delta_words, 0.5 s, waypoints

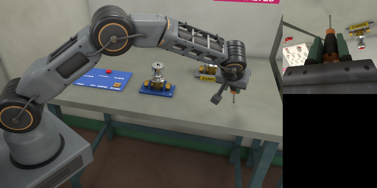R 304 465 701, 31 82 48, -85 2 53, 30. Base. Camera 1430, -1 57 82, 100 2 0

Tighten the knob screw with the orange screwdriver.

R left 39 up 109 away 31 tipnear 9 ccw 26 tipright 7 close 10 B500500500
